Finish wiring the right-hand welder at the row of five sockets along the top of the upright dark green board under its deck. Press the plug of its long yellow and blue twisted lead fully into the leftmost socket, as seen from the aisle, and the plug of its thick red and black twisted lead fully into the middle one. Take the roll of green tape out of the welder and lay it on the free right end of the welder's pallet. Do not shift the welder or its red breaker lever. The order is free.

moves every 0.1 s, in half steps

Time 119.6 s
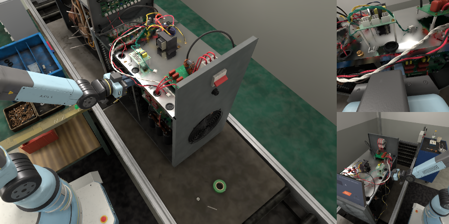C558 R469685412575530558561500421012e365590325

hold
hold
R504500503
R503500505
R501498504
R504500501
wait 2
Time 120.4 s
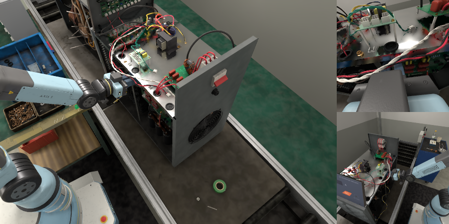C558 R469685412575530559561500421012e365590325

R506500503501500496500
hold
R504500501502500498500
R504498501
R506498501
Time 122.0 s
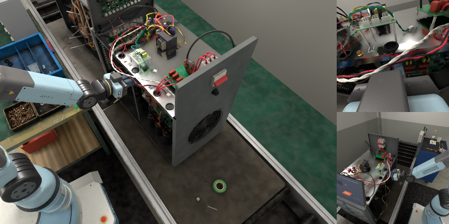C558 R469685412576529558561500421012e366590325

R501498508
hold
R501496508
R501494506
hold
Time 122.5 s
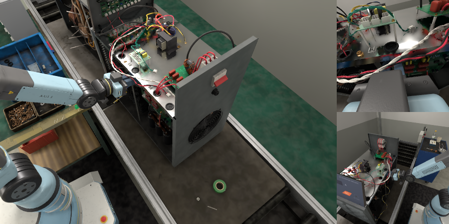C558 R469685412576530558561500421012e365590325

R501494504
R503492505
R504492503
R504494501
R504496501
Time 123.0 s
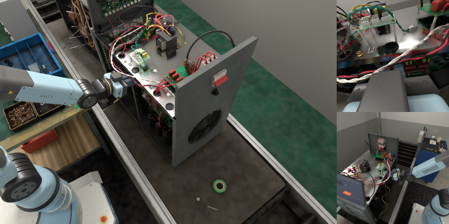C558 R469685412575531559562500421012e365590325

R506498501
R506502501
R504504503
hold
hold
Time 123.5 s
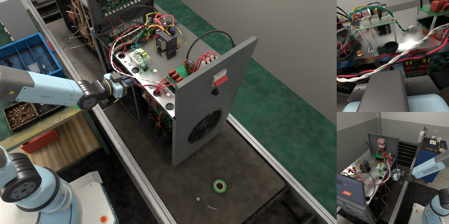C558 R469685412575529559562501421012e366590325

R503504505
R504506503
hold
R503508505
hold
R501510504
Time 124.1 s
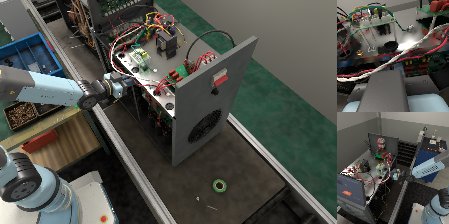C558 R469685412576528559561500421012e366590326

R501512506
R499512508
R501510508
R501506508
R503502507500500500500
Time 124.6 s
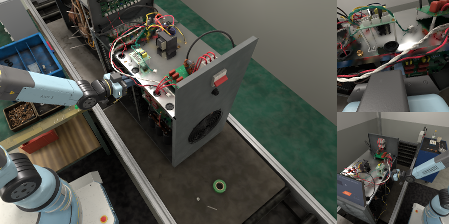C558 R469685412576528558561500420012e366590326

R505500507
R507500507500502498500
hold
R509500508
R511500508500500498500
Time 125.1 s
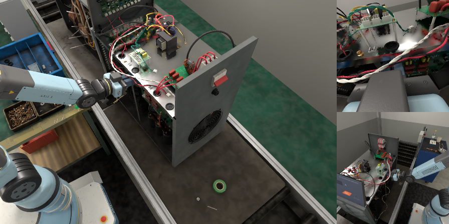C558 R469685412577529557559499420012e366590326

R511500506498502500500
R500502500500500500500
hold
hold
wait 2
R498502500502498500500
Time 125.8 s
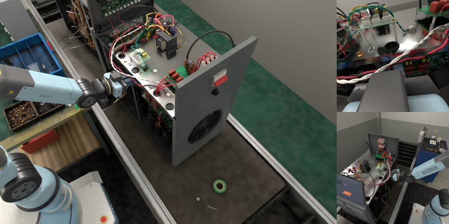C558 R469685412577529557559499420012e366590326

R498502500502494502500
hold
hold
hold
R498502502
R500502502
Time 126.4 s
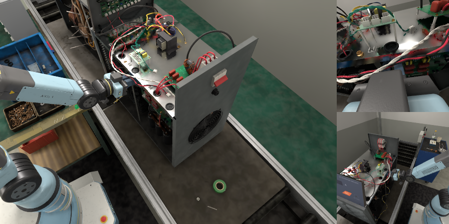C558 R469685412576529559561500421012e366590326

R501502504
R503502505
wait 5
R506500503
hold
R503502505502500498500
hold
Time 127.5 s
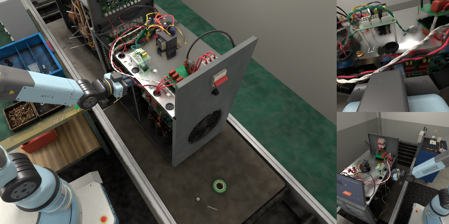C558 R469685412575530559561500421012e366590326

R504502503
R503500505
hold
R503498505
R506498503
R506500503
hold
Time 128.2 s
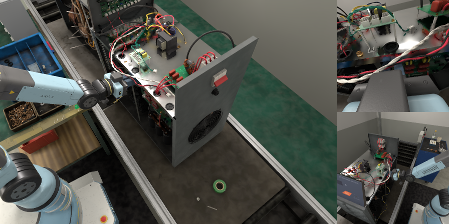C558 R469685412575530559562501421012e366590326

R504500503
R504502503
hold
R503502505
hold
R503500507
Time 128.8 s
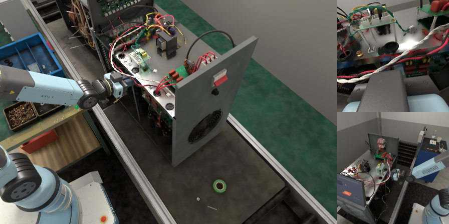C558 R469685412576529559561501421012e366590326

hold
R503498505
hold
R504500503
hold
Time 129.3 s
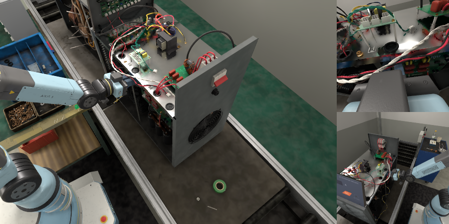C558 R469685412575530559561500421012e366590326

R503498505
R504500503
hold
R503500505
hold
R505500505502500500500
R503500505504500501500
hold
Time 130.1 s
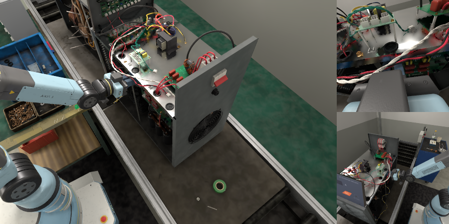C558 R469685412575529559561502421012e366590326

R503500505499500496500
R503500505495498495500
hold
R503498505504500501500
R503500505508500503500
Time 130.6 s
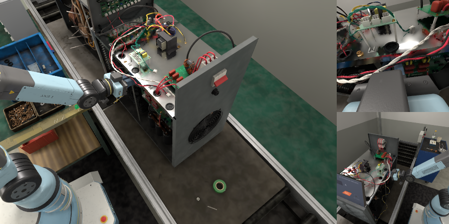C558 R469685412575530559561501421012e366590326

R504500503
R504498503499500496500
R503498505495500493500
R506500503
R506500503502500500500
